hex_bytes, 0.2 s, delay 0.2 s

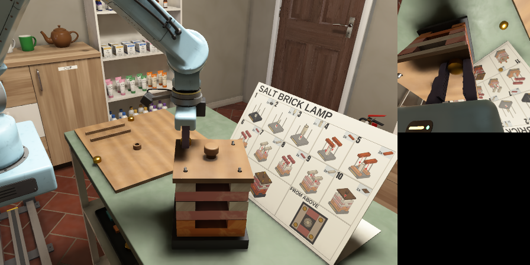R -24 339 634, -1 100 0, -1 0 100, 24. Base. Camera 544, 1 46 89, 100 -2 0

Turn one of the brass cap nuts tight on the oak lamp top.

7E37EA8008127E7A91FFF800800800
